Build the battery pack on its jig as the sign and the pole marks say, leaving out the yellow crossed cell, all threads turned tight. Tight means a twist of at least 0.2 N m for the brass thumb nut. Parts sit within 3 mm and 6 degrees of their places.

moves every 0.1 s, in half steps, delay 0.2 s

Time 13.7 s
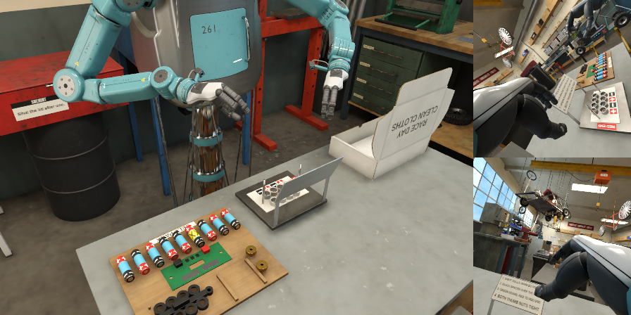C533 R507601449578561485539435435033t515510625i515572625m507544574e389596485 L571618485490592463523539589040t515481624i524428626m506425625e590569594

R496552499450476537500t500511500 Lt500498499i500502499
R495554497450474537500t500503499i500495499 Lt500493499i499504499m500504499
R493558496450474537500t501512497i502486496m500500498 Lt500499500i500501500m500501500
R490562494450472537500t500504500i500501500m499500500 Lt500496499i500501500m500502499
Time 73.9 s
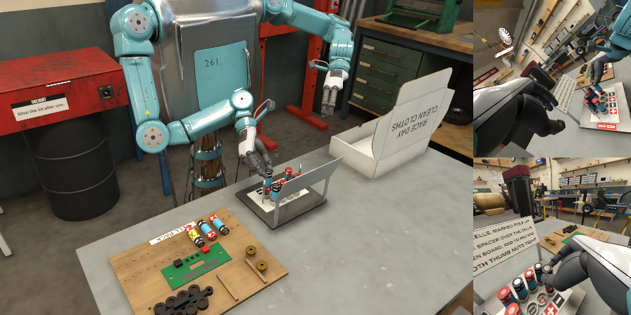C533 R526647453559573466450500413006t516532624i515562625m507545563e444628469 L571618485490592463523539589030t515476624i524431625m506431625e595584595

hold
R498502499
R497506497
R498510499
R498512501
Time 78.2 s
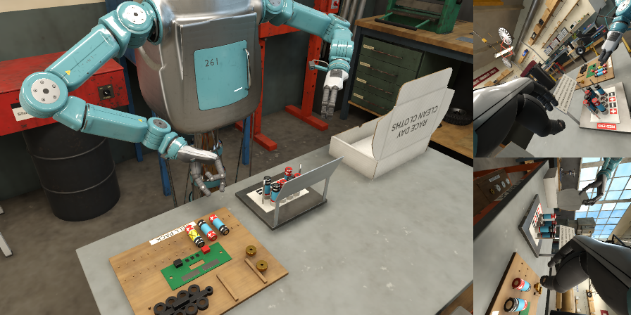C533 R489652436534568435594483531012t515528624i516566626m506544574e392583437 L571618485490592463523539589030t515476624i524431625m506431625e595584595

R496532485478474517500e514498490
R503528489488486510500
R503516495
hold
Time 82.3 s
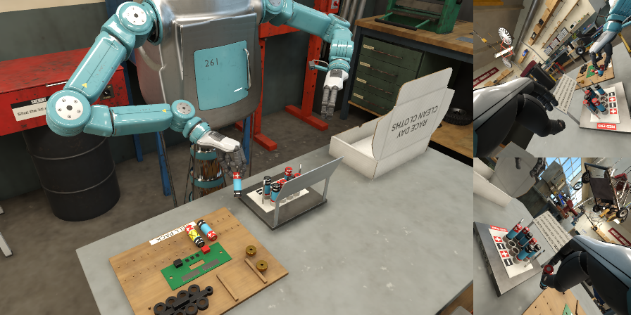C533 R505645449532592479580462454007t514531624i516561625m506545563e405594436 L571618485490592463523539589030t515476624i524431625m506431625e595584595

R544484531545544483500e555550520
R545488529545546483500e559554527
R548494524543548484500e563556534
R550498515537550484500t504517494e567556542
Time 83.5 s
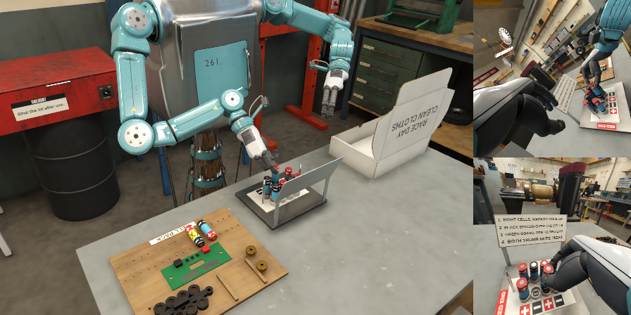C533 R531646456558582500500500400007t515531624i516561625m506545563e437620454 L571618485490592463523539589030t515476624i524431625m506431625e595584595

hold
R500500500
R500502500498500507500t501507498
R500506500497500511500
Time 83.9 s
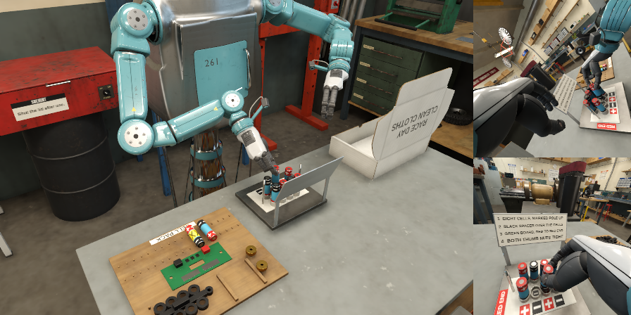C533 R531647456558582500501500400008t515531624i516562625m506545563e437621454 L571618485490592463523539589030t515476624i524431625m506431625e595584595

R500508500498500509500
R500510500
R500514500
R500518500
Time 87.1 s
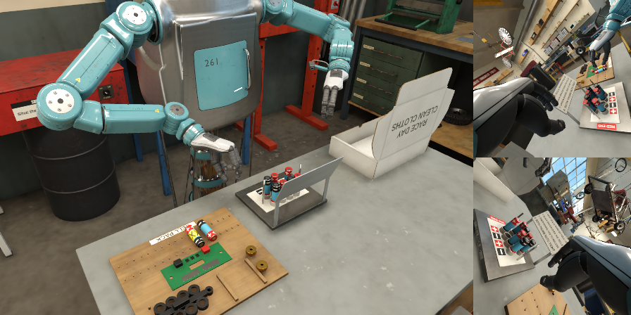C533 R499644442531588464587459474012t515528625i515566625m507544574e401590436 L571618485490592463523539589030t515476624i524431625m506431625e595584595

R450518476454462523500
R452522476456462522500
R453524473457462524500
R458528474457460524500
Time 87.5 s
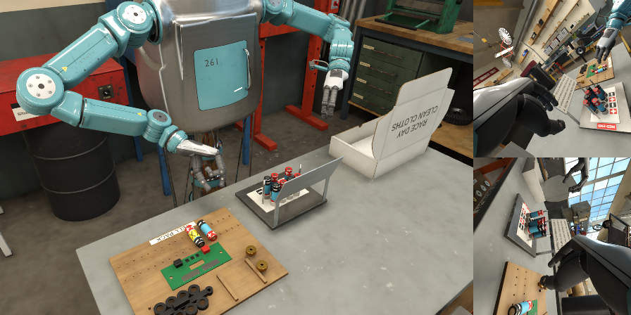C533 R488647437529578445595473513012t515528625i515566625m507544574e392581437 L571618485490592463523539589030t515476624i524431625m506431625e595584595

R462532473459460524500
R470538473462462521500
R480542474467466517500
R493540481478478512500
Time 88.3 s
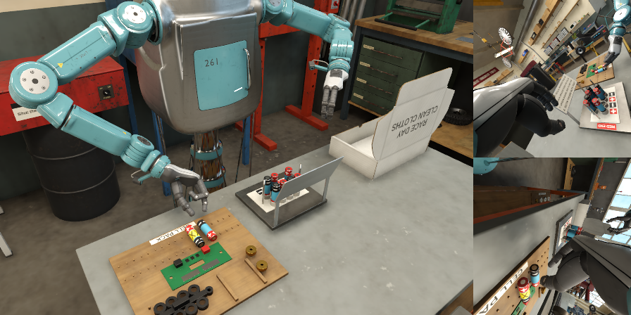C533 R479661427541557429582512557012t515528625i515566625m507544574e388578439 L571618485490592463523539589030t515476624i524431625m506431625e595584595

hold
R503510495
R508522490501498502500
R509526487
R507524488
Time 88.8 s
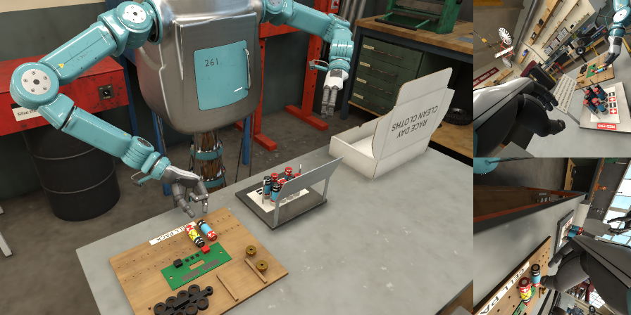C533 R479661426541557429581512557012t515528625i515566625m507544574e389579438 L571618485490592463523539589030t515476624i524431625m506431625e595584595

R506524490
R504522493
R505512495
R501504498
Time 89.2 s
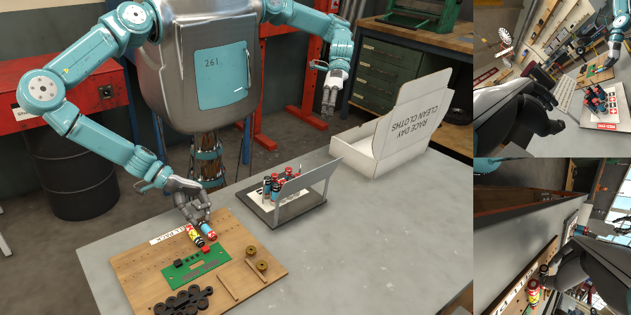C533 R480667424541557429581513558012t515528625i515566625m507544574e392583438 L571618485490592463523539589030t515476624i524431625m506431625e595584595

hold
hold
Rt501499499
Rt501504500i500497500
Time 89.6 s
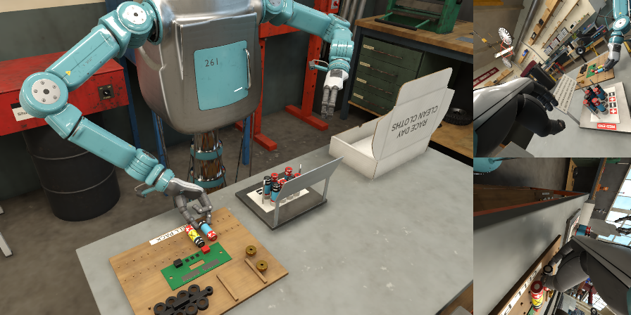C533 R481668423541557429581513558011t515528625i515566625m507544574e393584438 L571618485490592463523539589030t515476624i524431625m506431625e595584595

Rt500505500i500495500
R500500500501500498500t500504500i500495500
Ri501496499
R500500500500500500500t501510496i502489496m500500497
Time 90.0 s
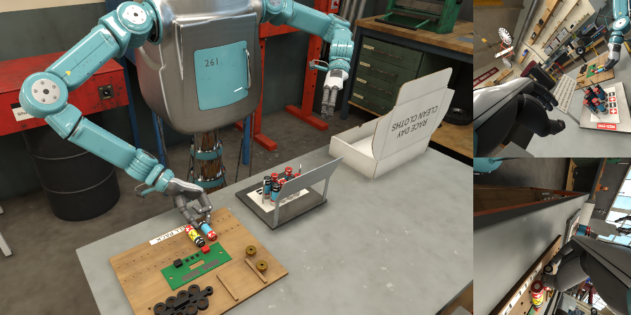C533 R481669423541557429581513558008t515531625i515564626m507544574e393584438 L571618485490592463523539589030t515476624i524431625m506431625e595584595

Rt502518494i503482494
Rt502519493i503482493m500500497
Rt502519493i503481493m500500497
R500496500m500500497
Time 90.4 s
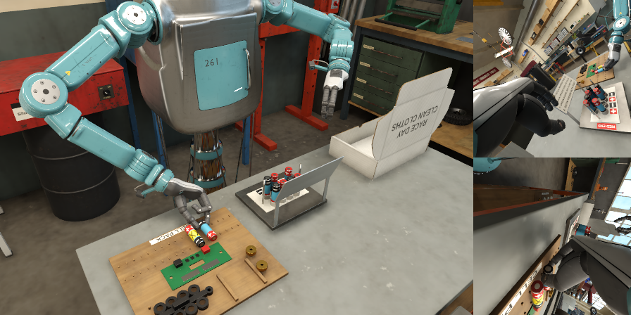C533 R481668423542557429581512558006t515532624i516562625m507544572e393584438 L571618485490592463523539589030t515476624i524431625m506431625e595584595

R500482500t502519494m500500497
R501464502m500500497
R507440509506510490500
R515420517513522478500m500500497
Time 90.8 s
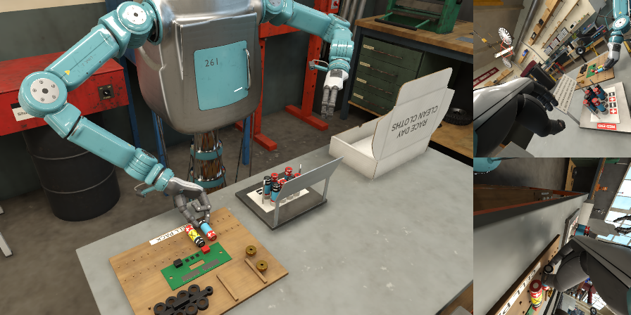C533 R481667423542557430581512558006t515532624i515562625m507544569e392583438 L571618485490592463523539589030t515476624i524431625m506431625e595584595

R527410532523530469500
R539410545529536463500m500500497
R545420552536536463500e513510494
R548432553539534462500
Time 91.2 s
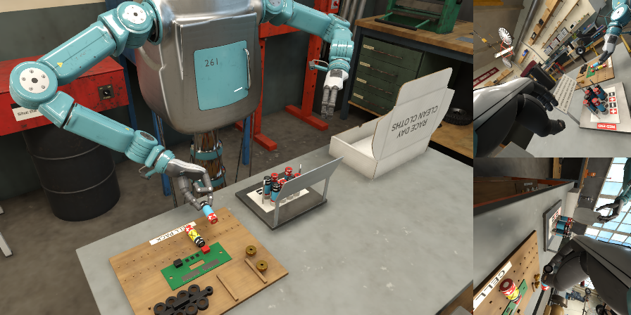C533 R484652427540558429588496546006t515532624i515562625m507544565e388578439 L571618485490592463523539589030t515476624i524431625m506431625e595584595

R546444547542532464500
R544454546544532465500m500501499
R543462542545532467500
R540468539545530469500
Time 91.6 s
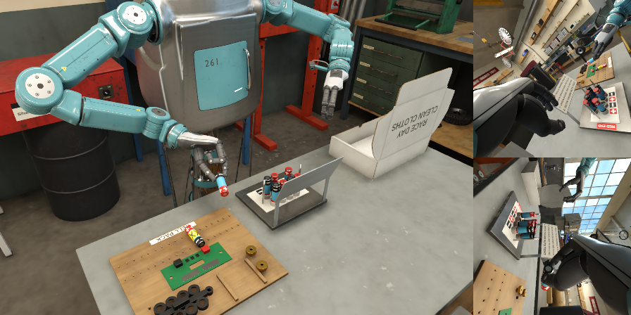C533 R494637438539567437591462516006t515532624i515562625m507544564e392582438 L571618485490592463523539589030t515476624i524431625m506431625e595584595

R539472535547530468500
R538476531547530468500e549550503
R538480531548530472500e554550506
R538484531549528474500e553552512
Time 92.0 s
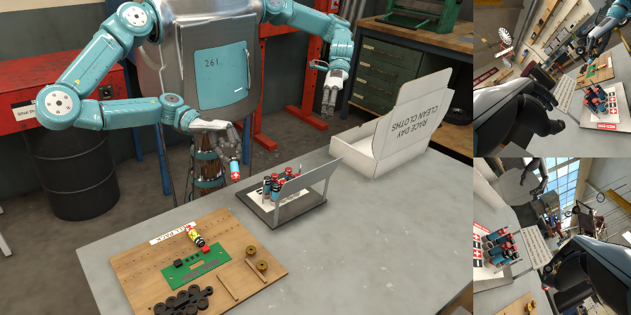C533 R503630447544576452579442479006t515532624i515562625m507545563e400593438 L571618485490592463523539589030t515476624i524431625m506431625e595584595

R538488531551528474500e551554519
R539492529551528474500e551552525
R540496526551528475500e554552529
R542500526552528477500e557550534
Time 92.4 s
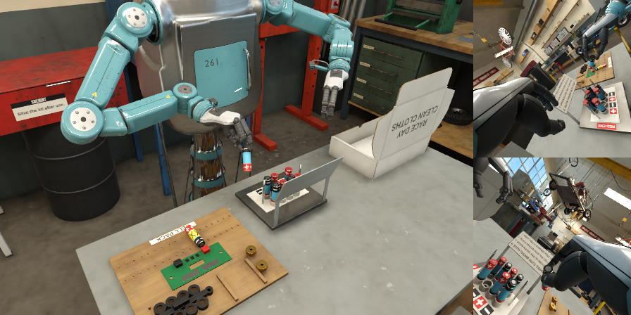C533 R511627454552581471558442442006t515532624i515562625m507545563e411604440 L571618485490592463523538589030t515476624i524431625m506431625e595584595

R548508524553530481500e561550539
R551516521552532486500
R556534516550534492500
R560550506548538499500
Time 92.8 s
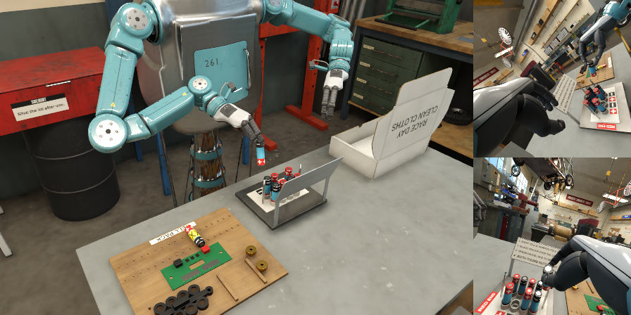C533 R521627460561578490533463413006t515532624i515562625m507545563e423615447 L571618485490592463523539589030t515476624i524431625m506431625e595584595

R556566491537536506500e567528546
R547572481524528512500e557514532
R528560482511518511500
R510542491
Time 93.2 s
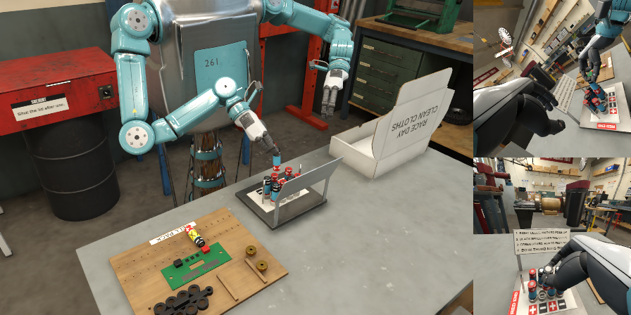C533 R533637462562579500507495400006t515532624i515562625m507545563e438623458 L571618485490592463523538589030t515476624i524431625m506431625e595584595

R499522496
hold
R500500500500500500500
hold
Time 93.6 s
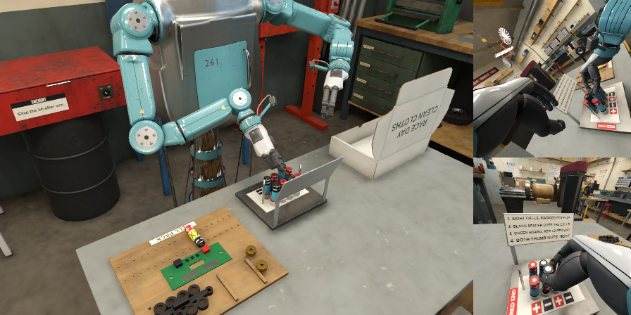C533 R537647459557582500499500400006t515532624i515562625m507545563e442625461 L571618485490592463523539589030t515476624i524431625m506431625e595584595

hold
R501500502
R503502503
R503506503
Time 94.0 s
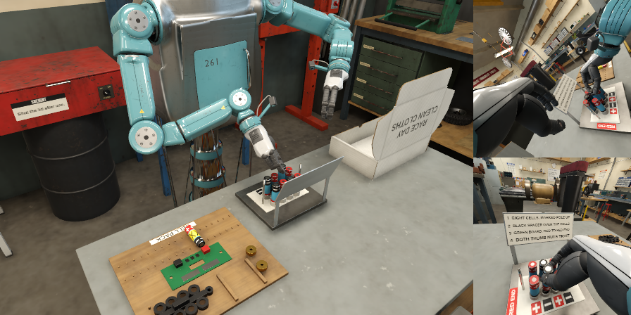C533 R537647459557582500499500400006t515532624i515562625m507545563e442625461 L571618485490592463523539589030t515476624i524431625m506431625e595584595

R501510502
R498516501
R498520501
R500520500
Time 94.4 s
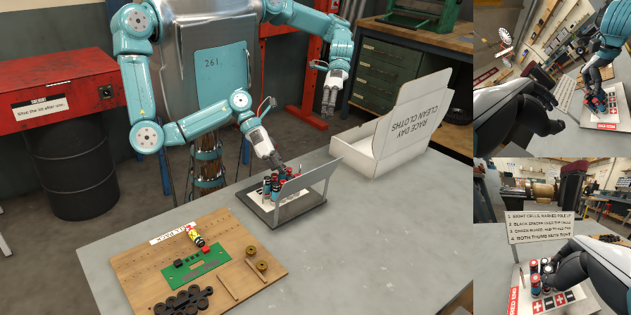C533 R537649459557582500499500400006t515532624i515562625m507545563e442625462 L571618485490592463523539589030t515476624i524431625m506431625e595584595

R500518500
R500512500
hold
R500500500
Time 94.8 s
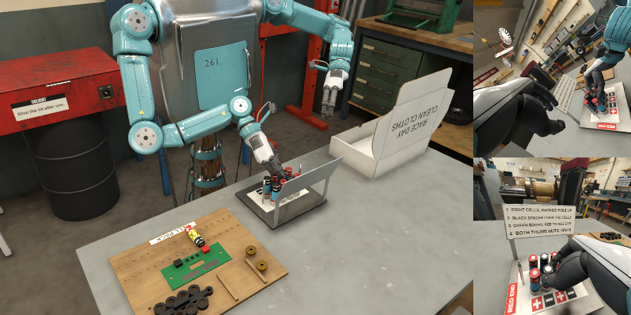C533 R537653459557582500499500400006t515532624i515562625m507545563e441626463 L571618485490592463523539589030t515476624i524431625m506431625e595584595

hold
Rt502515496i502486496
Rt501505499i501495499
R500500500501502502500t500499500i500501500
Rt500499500
R500498500500498500500t500498500i500501500
R500482500t500498500i500502500e499494488
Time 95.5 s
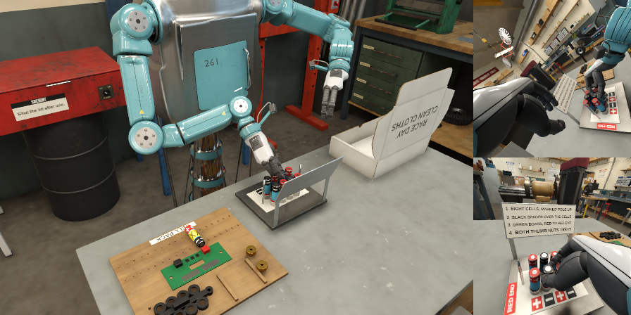C533 R537653459557582500499500400009t515530624i515564626m507545563e441626463 L571618485490592463523539589030t515476624i524431625m506431625e595584595

R498466494500494494500e494490479
R484458473502482483500e449480458
R467458449501470473500t500499500m500499505e399464436
R449466419494464472500m499499506e369438424
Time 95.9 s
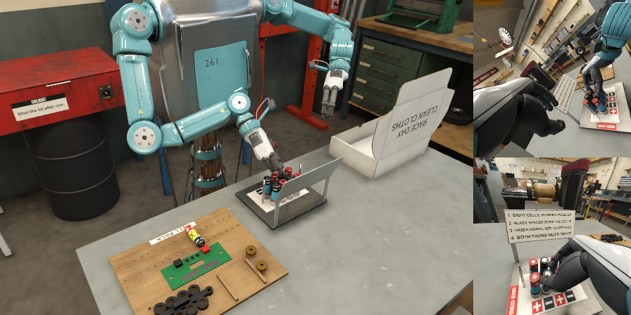C533 R537648459560580502503501400012t515528624i515565626m507545563e441625461 L571618485490592463523539589030t515476624i524431625m506431625e595584595

R434476398485462477500e362418428
R430484389481466484500e376406441
R429492387481470491500m500500502e399408457
R431498386482474497500m500500502e422416472
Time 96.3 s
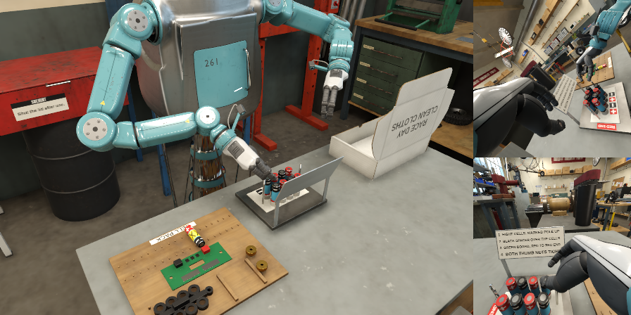C533 R525642441570570514528491404012t515528624i515566626m506544568e416613447 L571618485490592463523539589030t515476624i524431625m506431625e595584595

R429502387485478500500m500500502e442424479
R431506386488484501500m500500502e460434482
R432510388493488504500m500500502
R432512388497492505500m500500502
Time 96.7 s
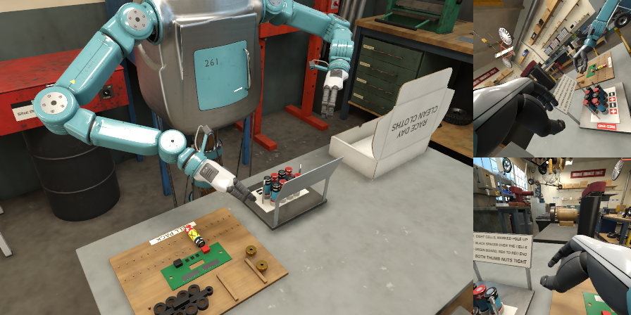C533 R510641417569570518544480412012t515528624i515566626m506544570e398594440 L571618485490592463523539589030t515476624i524431625m506431625e595584595

R432514388499494504500m500500502
R432518390500496508500m500500502
R432520390501500512500m500500502
R434524389503500518500
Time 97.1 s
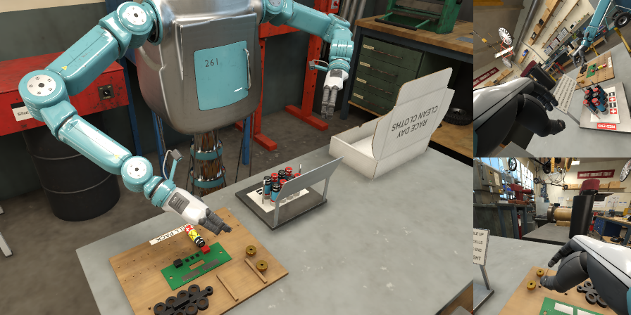C533 R495644393565573520550479416012t515528624i515566626m506544573e395583436 L571618485490592463523539589030t515476624i524431625m506431625e595584595

R437530393503500526500
R444534403501498535500e572486468
R455538419499496542500
R474536449499496535500
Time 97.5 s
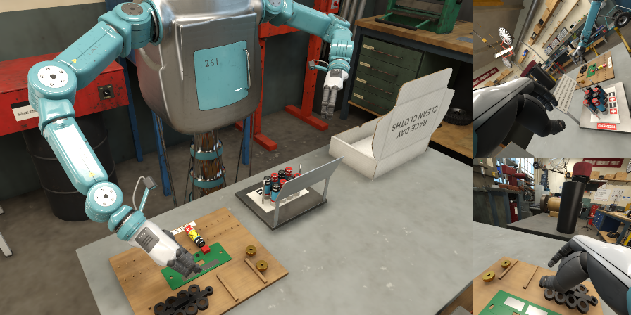C533 R480650371554581523553489416012t514528624i515566626m506543574e404576428 L571618485491592463523539589030t515476624i524431625m506431625e595584595

R489528476500496521500
R496520495499498511500
hold
hold
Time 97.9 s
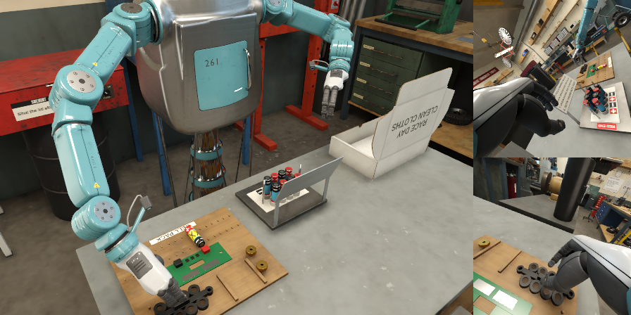C533 R475657362535590525557500418012t515528624i515566626m506543574e419576424 L571618485490592463523539589030t515476624i524431625m506431625e595584595

hold
R503510497
R507522496499500498500
R507528496
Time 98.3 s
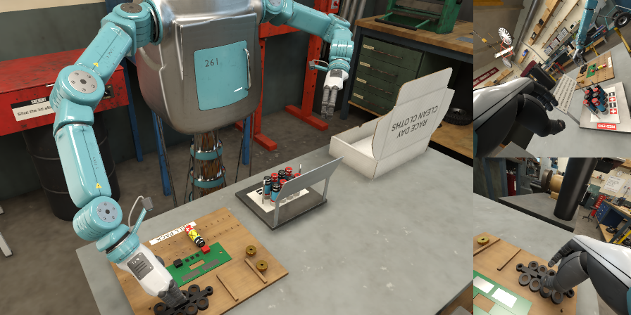C533 R475658362534591524557501418012t515528624i515566626m506543574e419576424 L571618485490592463523539589030t515476624i524431625m506431625e595584595

R504528499
R502524499
R500520500
R500514500
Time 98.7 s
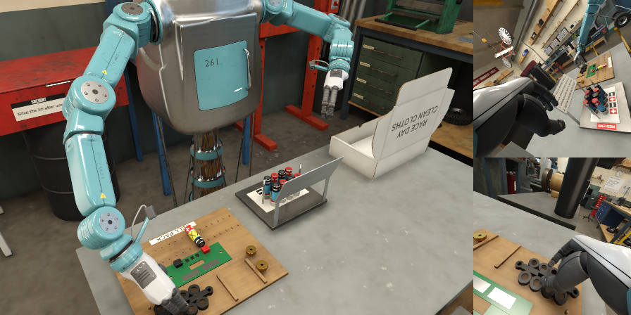C533 R476663361535591524557500418012t515528624i515566626m506543574e424582425 L571618485490592463523539589030t515476624i524431625m506431625e595584595

hold
R500502500500498500500
hold
hold
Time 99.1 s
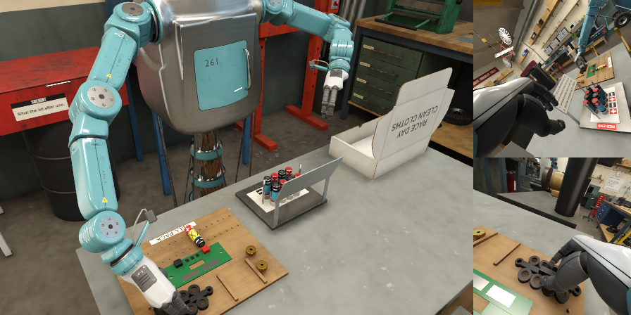C533 R476665361535591524557500418012t515528624i515566626m506543574e426585426 L571618485490592463523539589030t515476624i524431625m506431625e595584595

R501502502500502500500t500503500i500497500
Rt500505500i500494500
hold
Rt500505500i500500499
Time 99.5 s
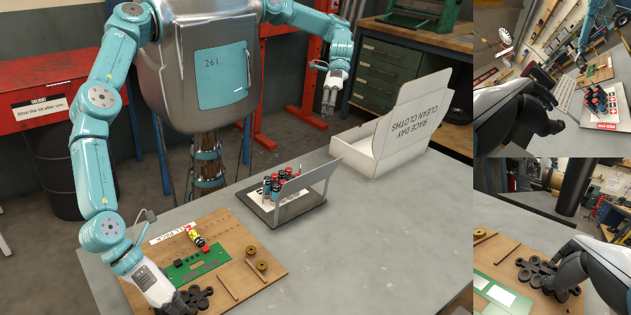C533 R476665361535591524557500418010t516529624i515565626m506543574e426585426 L571618485490592463523539589030t515476624i524431625m506431625e595584595

Rt499502499i500496499
Rt500505498i501493498m500500498
Rm500500497
Rt500505499i501494499m500500497
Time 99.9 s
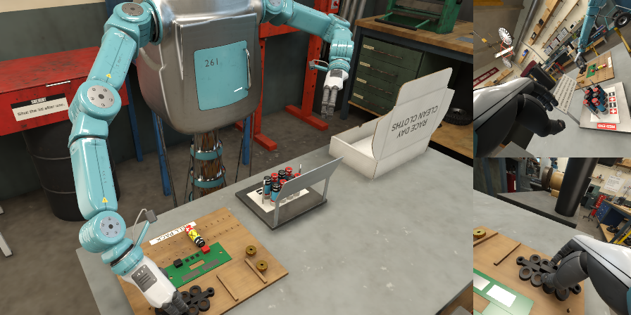C533 R476666361535591524557500418004t516533624i515561625m506544574e426585426 L571618485490592463523539589030t515476624i524431625m506431625e595584595

Rt500505499i501495499m500500497
R500496500t500504499i501496499m500500497
R499482498t500505499i501495499m500500497
R501464502499500498500m500500497
